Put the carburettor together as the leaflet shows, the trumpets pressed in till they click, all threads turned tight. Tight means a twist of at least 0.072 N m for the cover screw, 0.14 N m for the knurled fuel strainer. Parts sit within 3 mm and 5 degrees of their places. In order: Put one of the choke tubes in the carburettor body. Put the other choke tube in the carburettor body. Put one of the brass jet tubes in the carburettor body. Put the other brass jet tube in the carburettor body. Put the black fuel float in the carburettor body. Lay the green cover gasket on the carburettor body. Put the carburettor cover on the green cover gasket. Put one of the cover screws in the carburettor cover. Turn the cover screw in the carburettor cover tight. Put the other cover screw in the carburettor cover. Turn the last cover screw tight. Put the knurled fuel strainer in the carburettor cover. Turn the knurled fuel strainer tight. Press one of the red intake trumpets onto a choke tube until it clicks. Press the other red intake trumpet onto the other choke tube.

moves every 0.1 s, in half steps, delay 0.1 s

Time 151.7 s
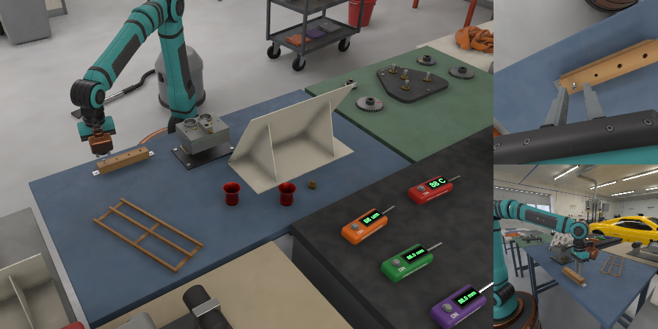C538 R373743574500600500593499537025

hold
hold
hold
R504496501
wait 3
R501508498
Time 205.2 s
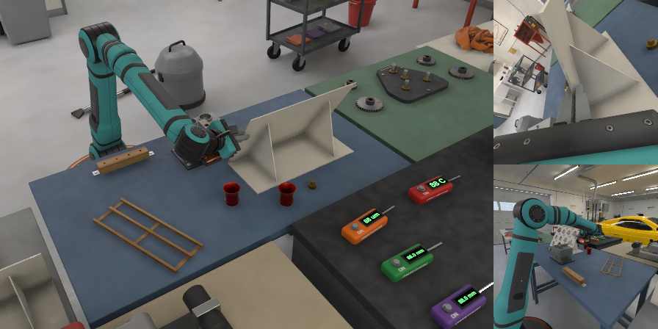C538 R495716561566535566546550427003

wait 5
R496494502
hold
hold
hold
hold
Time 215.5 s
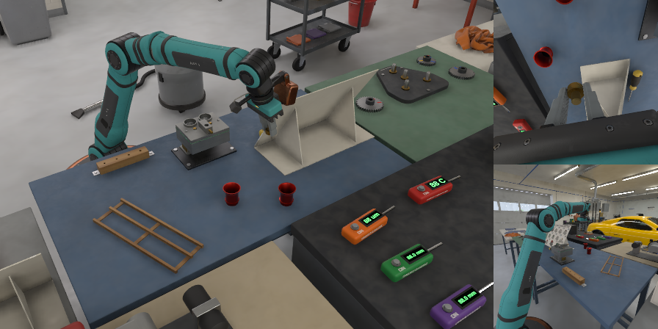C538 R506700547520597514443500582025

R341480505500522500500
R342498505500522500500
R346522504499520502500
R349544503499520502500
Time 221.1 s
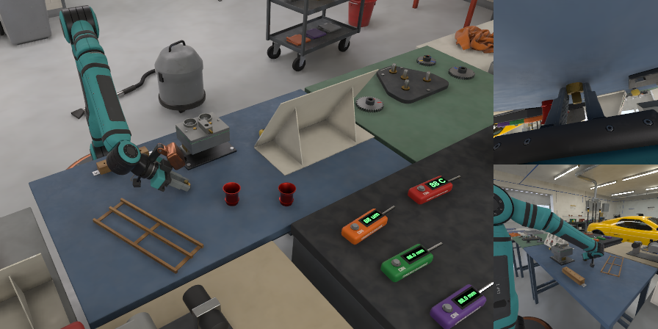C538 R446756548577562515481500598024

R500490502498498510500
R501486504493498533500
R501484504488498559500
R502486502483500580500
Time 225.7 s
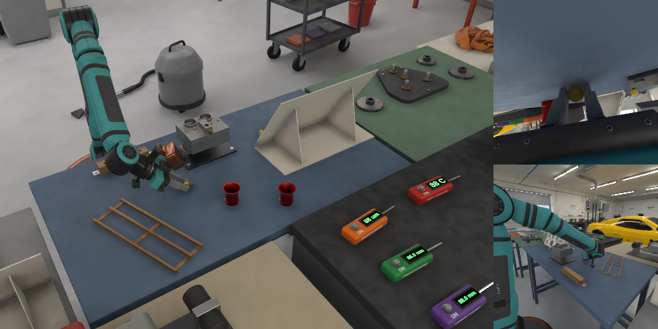C538 R445755548576562516480500598024

R507392526489494551500
R510380539482492572500
R515380553479490585500
R522388563476490589500
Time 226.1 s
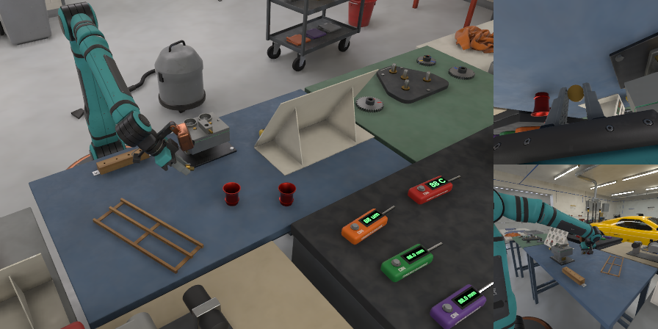C538 R447737554549586513475499597024

R524398574475492589500
R529414583475492584500
R531424588474492582500
R533436593474490580500
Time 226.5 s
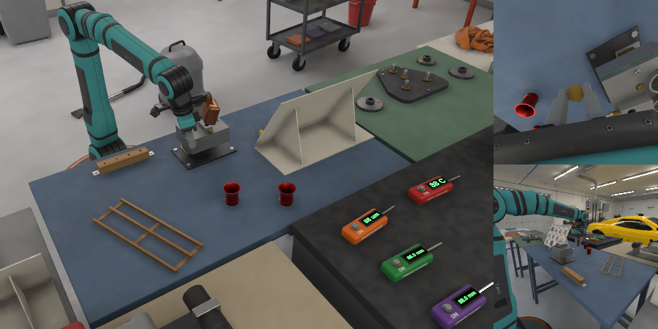C538 R452722567501600500470500596024

R534450599473490582500
R535462604471490581500
R533482594475492574500
R527502573481494559500
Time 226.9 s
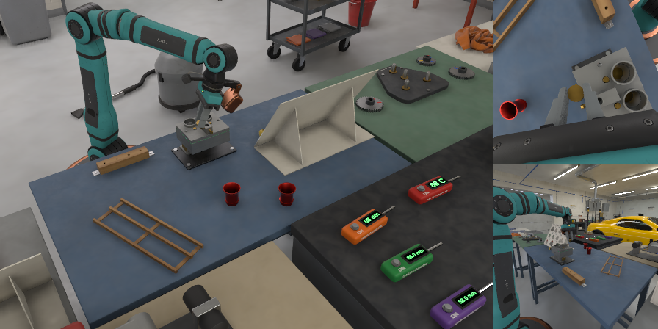C538 R458715583457589483465501594024

R517514547487498540500
R505512526
hold
hold
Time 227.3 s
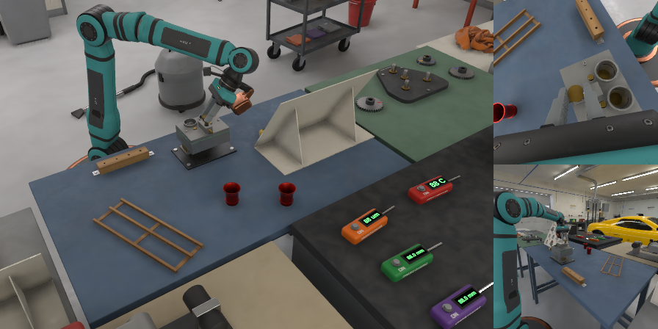C538 R460717588443579478464500593024

hold
hold
R499500502500498500500
R499502504499498502500
R500504506499498504500
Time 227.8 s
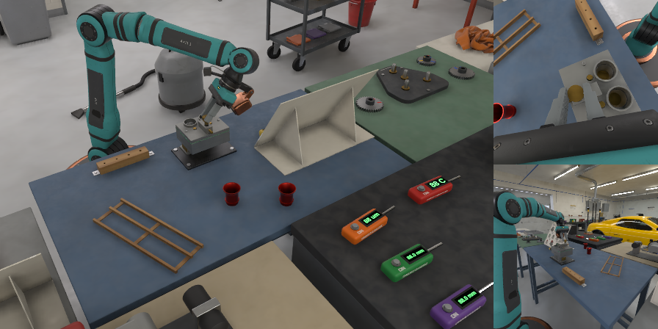C538 R460718589442579477463500593024

R500508506499498504500
R500510506
R499510504
R497510503
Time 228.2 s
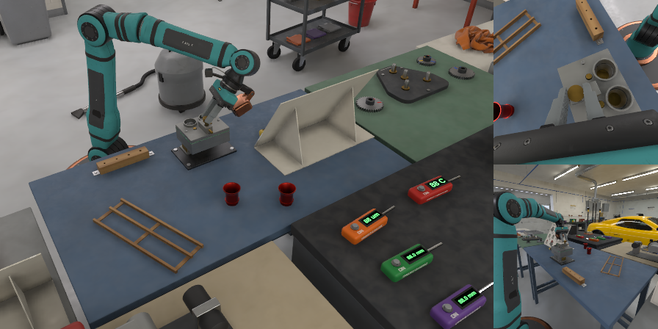C538 R460719589441577476463500593024

R497510501
R499514502
R499512502
R499510502
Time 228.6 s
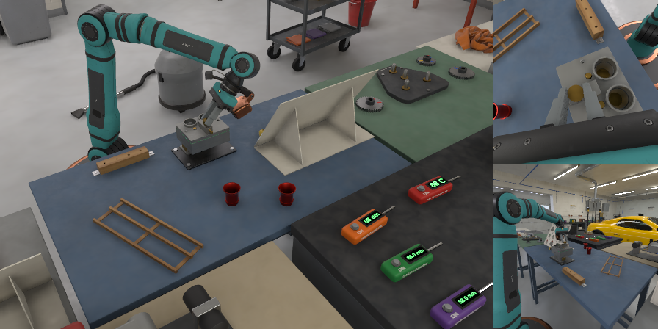C538 R460722589441577477463500593024

hold
hold
R500500500500498500512
R500500500501494496500
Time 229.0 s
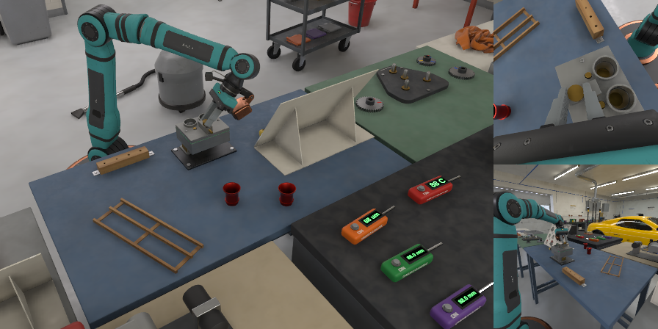C538 R460722589441577476462500593036

R500500500512464481500
R499498502524432464500
R498498504534406456500
R501498503541394457500
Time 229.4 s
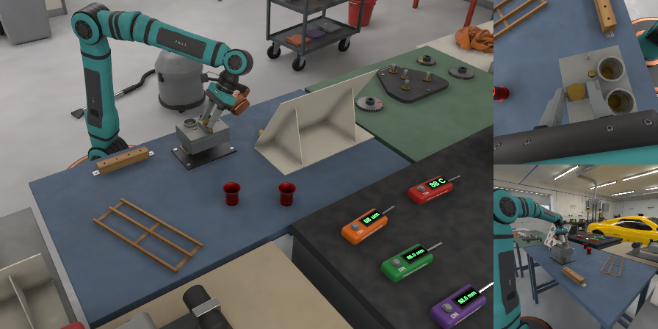C538 R460723589461587471436498577036

R503498503546392463500
R504498505550390469500
R503496505553392479500
R500496506553392487500
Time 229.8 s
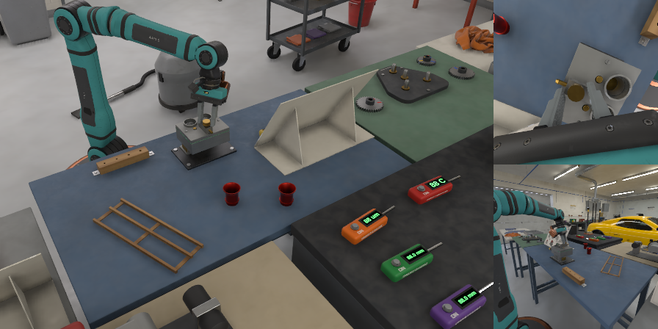C538 R461723590494599485403498523036

R499496504538392495500
R500496502520390499500
R498496504506390499500
R498496501502396500500
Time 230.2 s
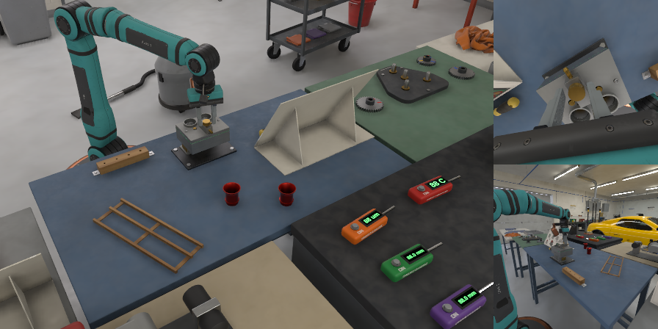C538 R461723590500600500408500460036

R497498501500428500500
R497498501500462500500
hold
hold
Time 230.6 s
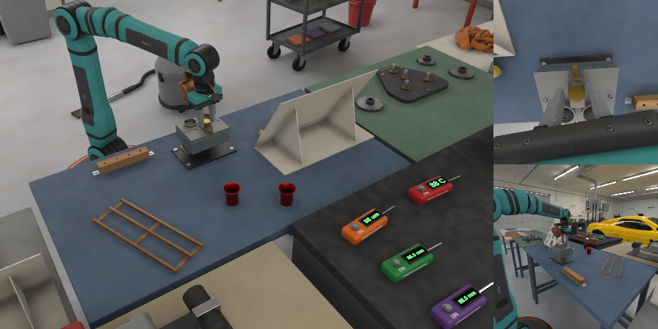C538 R461723590500600500426500433036

R499496501
hold
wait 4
R496496502500544500483
R496496502500588500500
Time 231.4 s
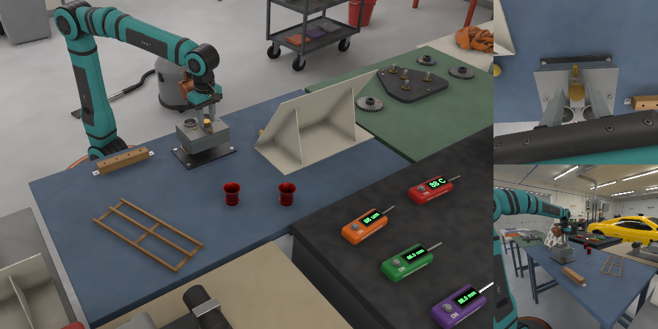C538 R461723590500600500422500437027

R496496502500622500500
R498496503500634500500
R497496503500638500500
R497496504500638500493
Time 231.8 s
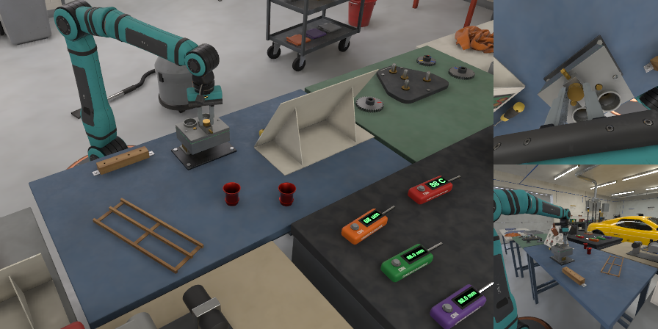C538 R461723590500600500400500506025

R498496504500638500504
R499496502500636500500
R499496503500636500500
R500496503500638500500
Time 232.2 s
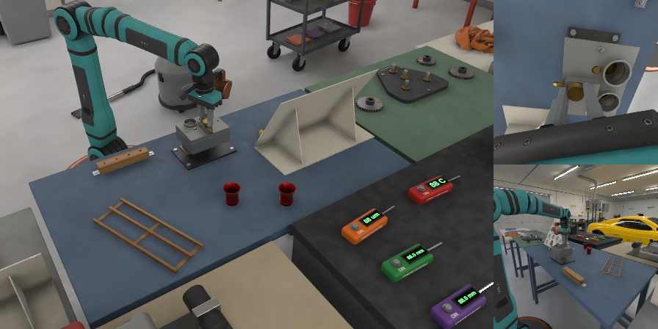C538 R461723590500600500435500576025

R500496503500638500500
R499496502500638500500
R499496502500636500500
R500496502500638500500
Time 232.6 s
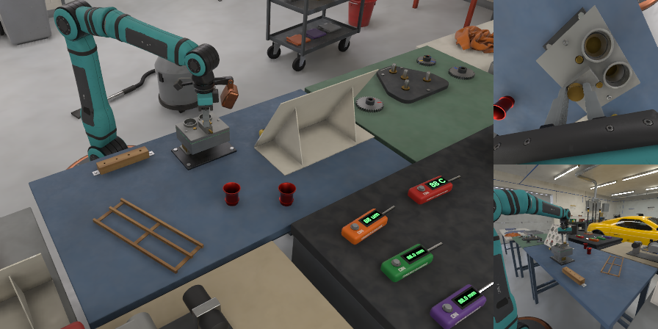C538 R461723590500600500510500600025

R500496502500638500500
R499496502499638498500
R499496503499636498500
R498496501499636498500
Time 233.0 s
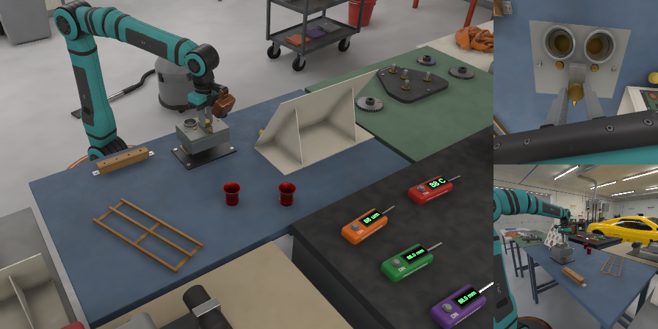C538 R461723590500600500578500562025

R499496502500636500500
R499496502500638500500
R499496502500638500500
R498496502498638500500
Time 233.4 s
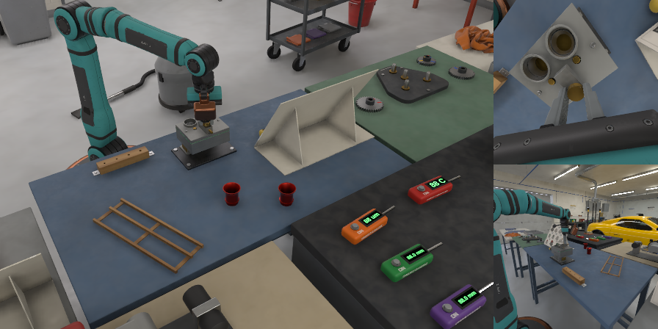C538 R461723590500600500599500486025

R498496502498636500500
R498496501500636500500
R498496501500636500500
R499496501500638500500
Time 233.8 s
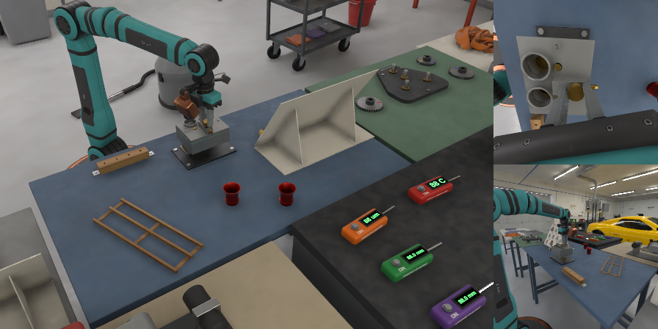C538 R461723590500600500559500419025

R499496502500638500500
R497496501500638500500
R498496501500616500500
R498496502500574500500
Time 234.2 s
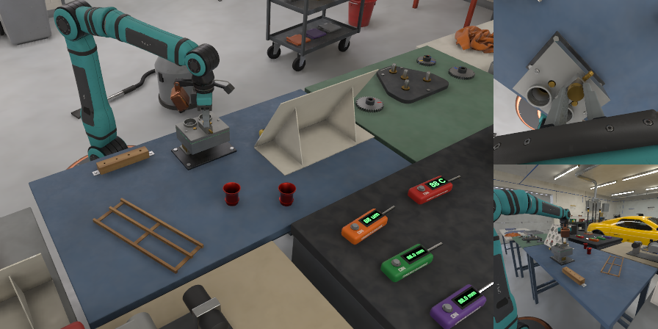C538 R461723590500600500485500401025

R498496502500534500500
hold
hold
hold
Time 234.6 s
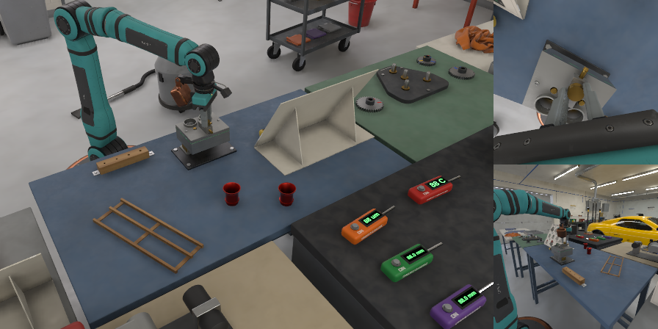C538 R461723590500600500471500404025

R497496503500456500511
R497496503500412500500
R497496503500376500500
R498496500500366500500
